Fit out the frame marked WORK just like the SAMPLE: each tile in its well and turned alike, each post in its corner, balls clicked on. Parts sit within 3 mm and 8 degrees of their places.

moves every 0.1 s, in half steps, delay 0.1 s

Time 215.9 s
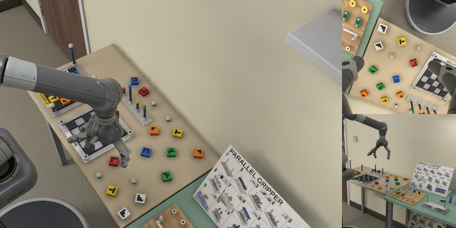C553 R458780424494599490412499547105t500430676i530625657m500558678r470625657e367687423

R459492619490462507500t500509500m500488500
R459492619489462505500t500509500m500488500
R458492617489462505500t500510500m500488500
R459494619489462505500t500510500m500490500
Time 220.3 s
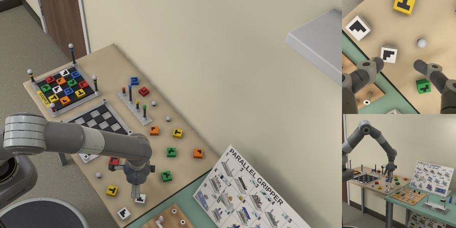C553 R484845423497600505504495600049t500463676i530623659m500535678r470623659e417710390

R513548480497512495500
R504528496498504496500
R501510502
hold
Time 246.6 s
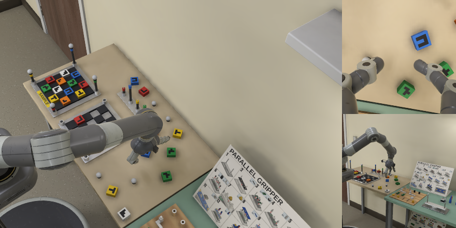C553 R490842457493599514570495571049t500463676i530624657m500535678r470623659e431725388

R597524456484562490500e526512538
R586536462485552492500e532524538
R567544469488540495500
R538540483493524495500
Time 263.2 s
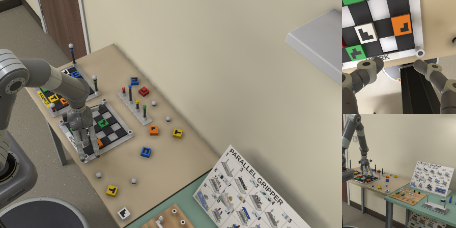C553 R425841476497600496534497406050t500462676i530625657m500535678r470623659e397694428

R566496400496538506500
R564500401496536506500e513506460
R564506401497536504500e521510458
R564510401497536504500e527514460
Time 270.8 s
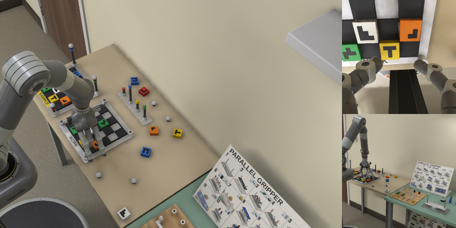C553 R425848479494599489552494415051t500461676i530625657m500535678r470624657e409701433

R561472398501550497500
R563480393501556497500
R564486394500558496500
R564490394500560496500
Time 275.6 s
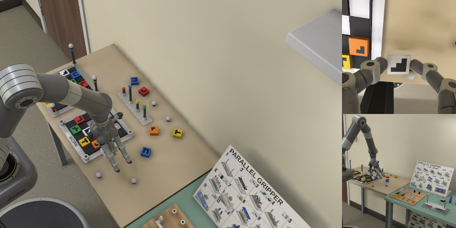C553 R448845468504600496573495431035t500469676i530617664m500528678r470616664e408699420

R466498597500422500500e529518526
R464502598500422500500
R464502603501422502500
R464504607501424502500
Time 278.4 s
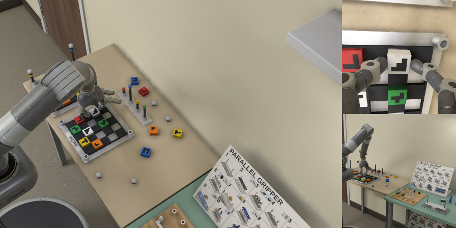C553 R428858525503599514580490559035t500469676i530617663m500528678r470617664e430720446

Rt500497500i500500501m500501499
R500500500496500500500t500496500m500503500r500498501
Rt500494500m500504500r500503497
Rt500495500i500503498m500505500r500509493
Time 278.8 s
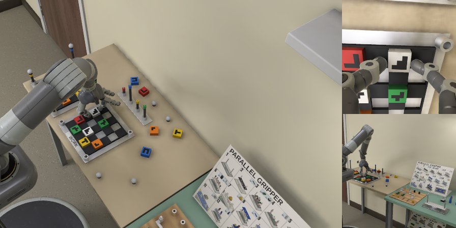C553 R428859525502600504580495560041t500467676i530617663m500531678r470610669e430722450

Ri500505496m500504500r500512491
Ri500506495r500511491
R500496500r500508493
R500486500i500503497r500505495
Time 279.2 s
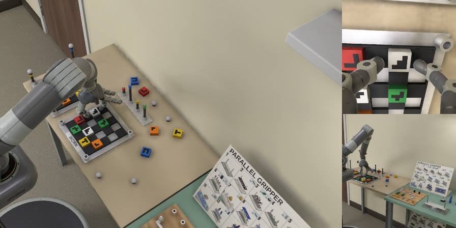C553 R428859525503600504580495560049t500463676i530622660m500535678r470620661e430722450

R500474500500502500500i500502498e497490486
R506456495500508500500e490480476
R518444487500518500500i500504497e481468467
R539438467498534501500e478462455
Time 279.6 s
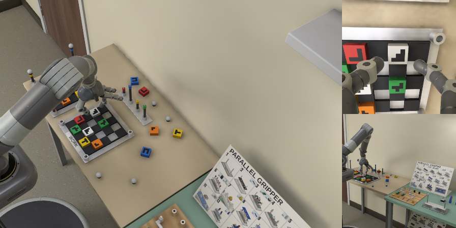C553 R429853525503600504582495557049t500463676i530622660m500535678r470624657e428719447

R562442449498548501500i500502498r500501500e479464448
R577454439498556501500e483470448
R583468434498560501500e487478455
R586480430497560499500e492486462
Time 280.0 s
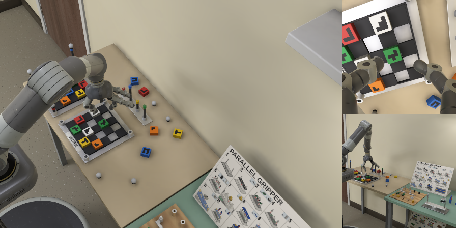C553 R443840513504600502597495522049t500463676i530625657m500535678r470625656e424711436

R589488428497558499500
R589496428498550501500
R589500428498540501500
R588508429499524498500e519514466
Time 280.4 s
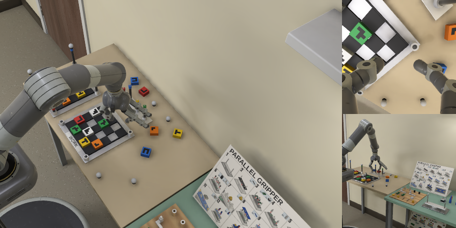C553 R463838498504600499598496481049t500463676i530625657m500535678r470625657e423710428

R588514429
R586526430
R580536436
R565548447
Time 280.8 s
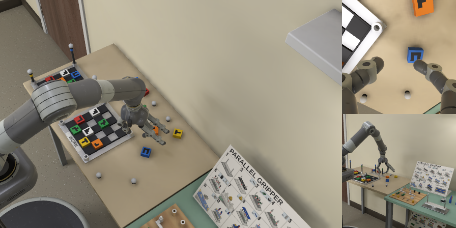C553 R480841484504600499597495474049t500463676i530625657m500535678r470625657e428714421

R547556461e537542484
R523548479
R506532495
R499514503
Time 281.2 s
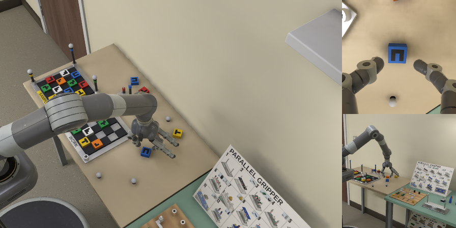C553 R491852475504600499597496474049t500463676i530625657m500535678r470625657e436722417

hold
R499500498500500500500
hold
R500502500
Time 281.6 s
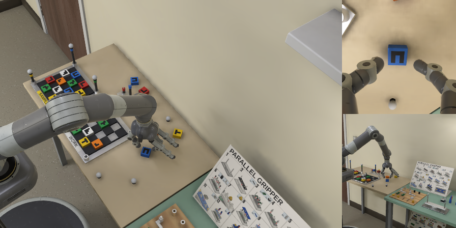C553 R491854475505600499597495475049t500463676i530625657m500535678r470625657e436723418

R500512500
R500524500
R500530500
R500530500t500504500m500495500
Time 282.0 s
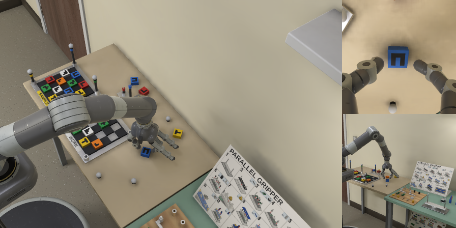C553 R490856475505600499597495474049t500463676i530625657m500535678r470625657e438724418

R499522498t500512500m500488500
R500514500t500502499i500498502m500496499r500498501
Rt500502500i500500499m500497500r500499500
Rt500501500i500499500m500497499
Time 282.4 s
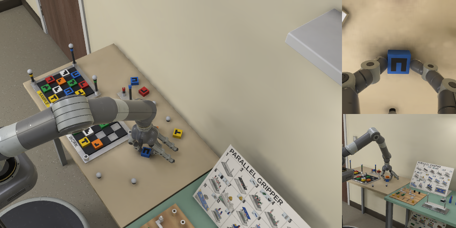C553 R491862475505600499597495475037t500468676i530624658m500529678r470623658e439727419

Rt500503500i500497502m500495499r500498502
Ri500497503
Rr500497503
Ri500496503r500495505
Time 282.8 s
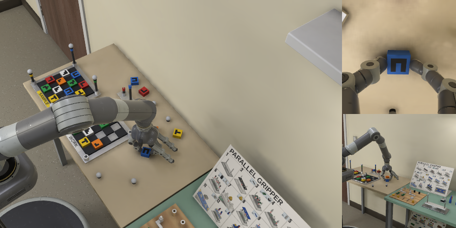C553 R491862475505600499597495475036t500469676i530621659m500528678r470622659e440727419

Ri500495504r500495504
R500498500
R500486500
R495472503500504500500
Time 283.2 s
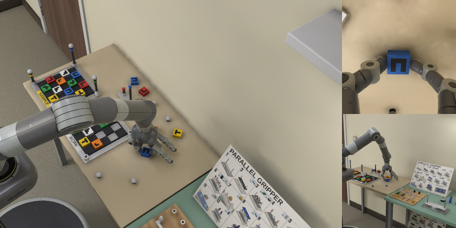C553 R491861475505600499597495475036t500469676i530617663m500528678r470616664e439727419

R472460512500510500500
R446456522500518500500e466458508
R419462534500530500500e460452518
R402470540498538501500e453452532
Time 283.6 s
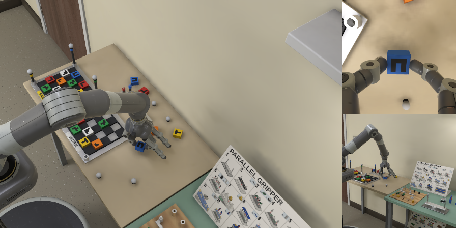C553 R482853478505600499593495464036t500469676i530616664m500528678r470616664e434720420

R393478545498542501500e453456539
R390486544501544502500
R392492543501542502500
R394498542501540502500
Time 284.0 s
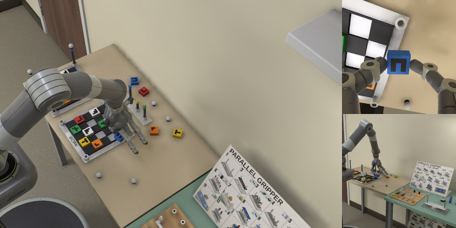C553 R459849488504600497577495436036t500469676i530616664m500527678r470616664e424710428

R405502538500532500500
R424506531498524501500
R453512519499514503500e498502519
R478520509501506502500
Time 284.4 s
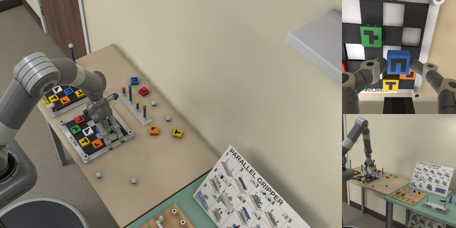C553 R440849495504600495561494421036t500469676i530616664m500527678r470616664e415705438

R493520504
R498516501
R500508500
hold
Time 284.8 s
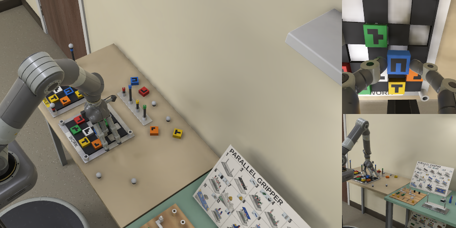C553 R438853496503600496559495420036t500469676i530616664m500527678r470616664e417707440

hold
hold
R500504500501500497500
R499508498502498495500
R497514499501498488500
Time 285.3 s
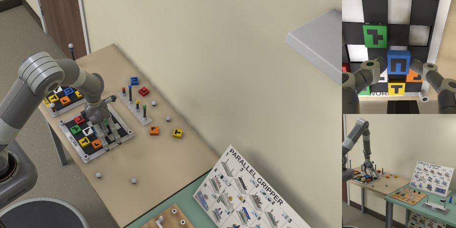C553 R438854496504600496559495420036t500469676i530616664m500527678r470616664e417707440

R496516500500500482500
R498514501500500487500
R500510500
R504508498
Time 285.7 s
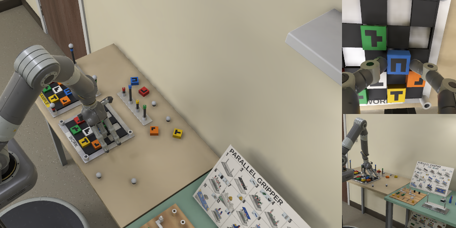C553 R438857496513599497559490420036t500469676i530616664m500527678r470616664e413706446

R500504500
R494500501501500502500
R491500500501500506500m500498500r500499501
R500504500500500513500t500501500m500499500r500499500
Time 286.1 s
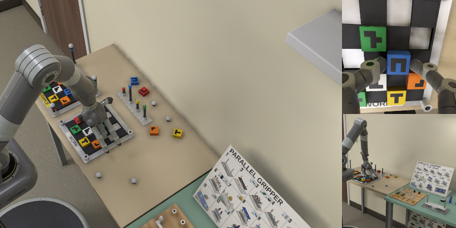C553 R437858496513599497559490420036t500469676i530616664m500527678r470616664e414706446

R504504500500500518500t500499500m500501500r500500499
R504502500500500513500t500497500m500502500r500501499
Rt500496500m500503500
Rt500495500m500504500
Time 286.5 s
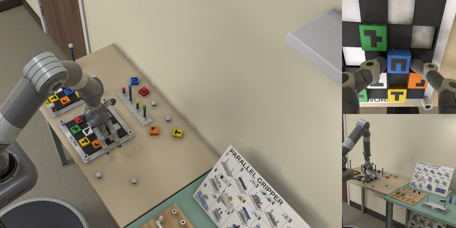C553 R438859496503600497560496420038t500468676i530616664m500529678r470616664e419709442

R500500500t500496500i500504497m500505500r500504498
Ri500506495m500504500r500506496
Ri500507495m500503500r500506495
R500496500i500505496
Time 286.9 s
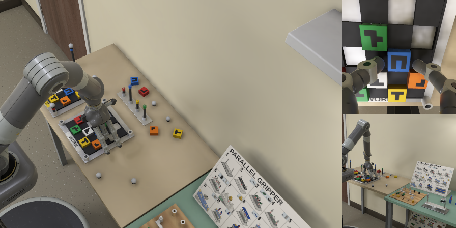C553 R437858496502600497560496420047t500463676i530619662m500534678r470621661e420710442

R500486500r500502498
R500470500i500501499
R500446500502502499500r500503497
R500424500503502496500r500505496e456462462
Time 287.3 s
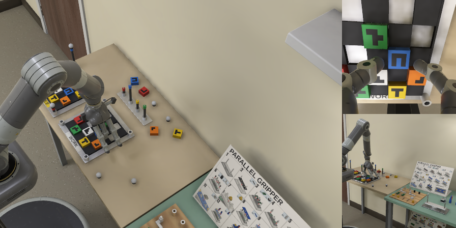C553 R438855496502600497560496420049t500463676i530624658m500535678r470621660e418708440

R502402504503502496500i500501499
R507388510503504496500
R519388524503504496500
R532396538503504496500
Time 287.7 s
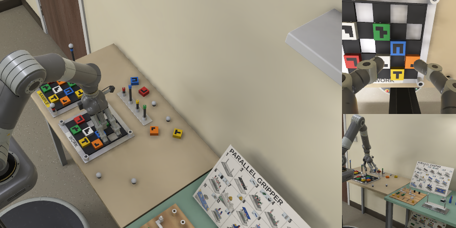C553 R438835497506600499558496419049t500463676i530625657m500535678r470623659e404698432

R556416555504504494500e498498501
R576436567504504494500e533516513
R588456572504504494500e554530527
R590472578505506493500
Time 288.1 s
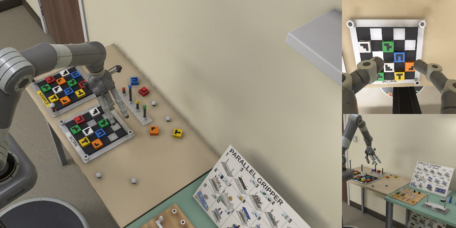C553 R449816508510599502555496417049t500463676i530625657m500535678r470623658e402696432

R583482586505506493500
R576490594504504491500
R557498606505504488500
R538502615506506490500e535552574
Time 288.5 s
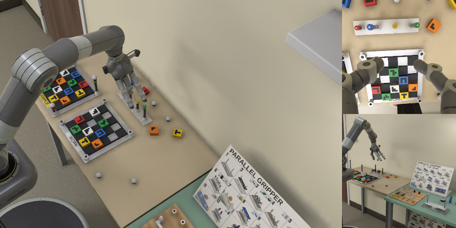C553 R467811526515599504552496415049t500463676i530625657m500535678r470623658e414706442

R518508621506506490500e526554579
R504518621505506488500e512554586
R491528621505506488500e502556589
R485538617506504490500
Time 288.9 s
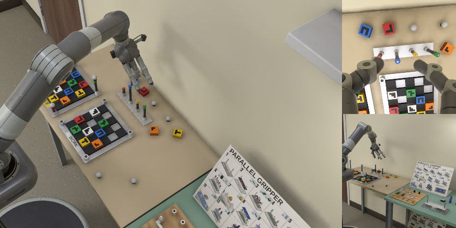C553 R473813552521598507548496412049t500463676i530625657m500535678r470623658e420718460

R490558606506504490500
R497578589506504490500
R500600563504504491500
R501614538504504491500
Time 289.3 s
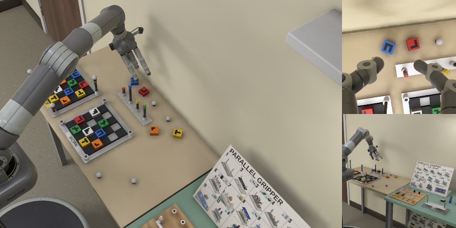C553 R471824574527596508544495410049t500463676i530625657m500535678r470623658e419733479

R502612517504504491500e510550524
R500600504505502493500
R500574500
R500546500
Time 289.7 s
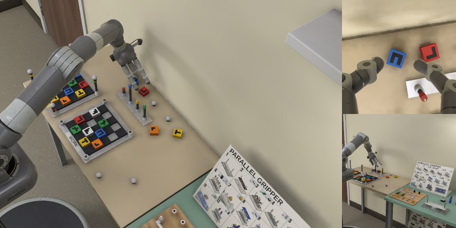C553 R471848580532594510541495409049t500463676i530625657m500535678r470623658e421745486

R498520501
hold
R500500500
hold
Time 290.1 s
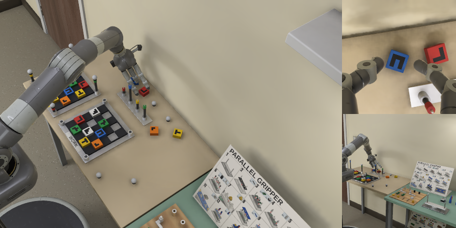C553 R471854580533594510541496409049t500463676i530625657m500535678r470623658e421747487

R500502500500502500500
R499512503500506500500
R498524505500510500500
R498532505500510500500
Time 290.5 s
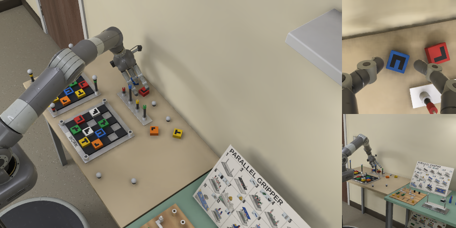C553 R471855580533594510540496408049t500463676i530625657m500535678r470623658e421748488

R501532502499508498500t500505500m500495500r500501499
R500522500t500512500m500488500
R498514501500500500500t500503499i500497502m500496499r500500499
Rt500503500i500500501m500497500r500502498
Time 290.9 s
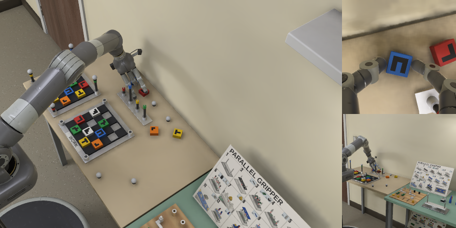C553 R471861581534594507534495406037t500468676i530625657m500529678r470623659e420753491

Rt500502499i500499501m500496499r500502498
Ri500497503r500502499
Ri500495504r500500499
Ri500494505r500499500
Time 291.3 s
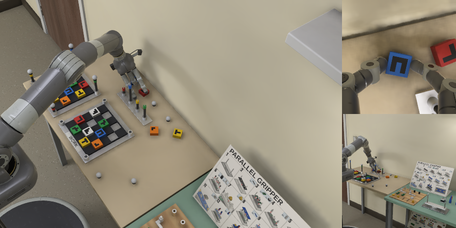C553 R471862581534594508535495406037t500469676i530622659m500529678r470621660e420753491

Rr500496503
Ri500497502r500496503
R500498500
R499486498500496500500
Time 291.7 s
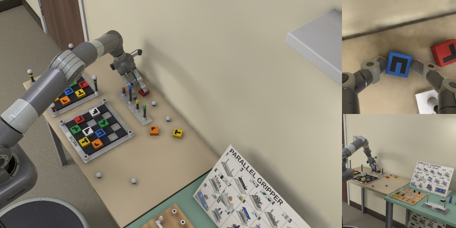C553 R471862581534594508535495406037t500469676i530616663m500529678r470617663e420753491

R499468498500490500500
R499440494500468500500
R496422488500446500500e527436437
R495414480501432502500e538434419
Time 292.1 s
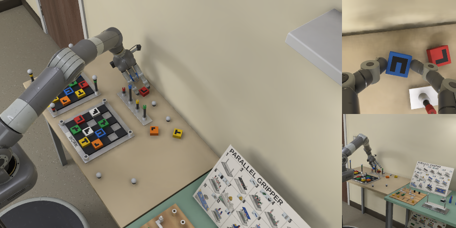C553 R470852580532594513550495414037t500469676i530616664m500529678r470616663e421747487

R491418473499426503500e538442411
R488426468499424503500e538454410
R484436463501424502500e538468411
R483444462501426502500e540482415
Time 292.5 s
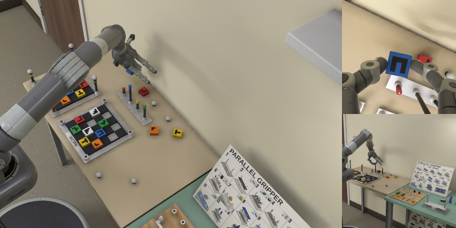C553 R468835574520594528588495454037t500469676i530616664m500529678r470616663e428734469

R482452460499428503500e543498420
R480460456499426503500e545512424
R479466450499426503500e539518431
R479472448499426503500
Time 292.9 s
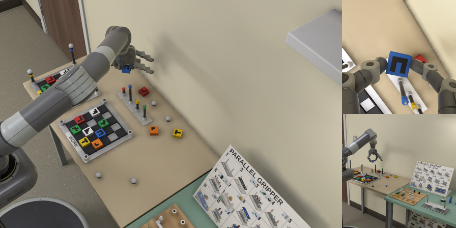C553 R463825565503594535600494508037t500469676i530616664m500529678r470616663e437732451

R474480448499424503500
R474486448499424503500
R473492446497422504500e522526473
R471498443497420504500e520528481
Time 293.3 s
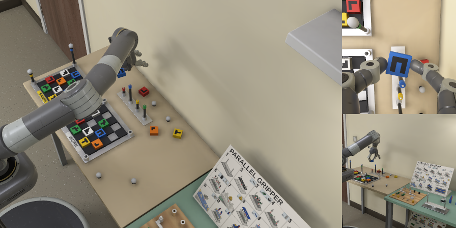C553 R457821553484594530579494561037t500469676i530616664m500529678r470616663e442735440

R471506443497420504500e514524488
R471514443497422504500e511520499
R471522445497422504500e509518504
R471534447498420501500e508518512
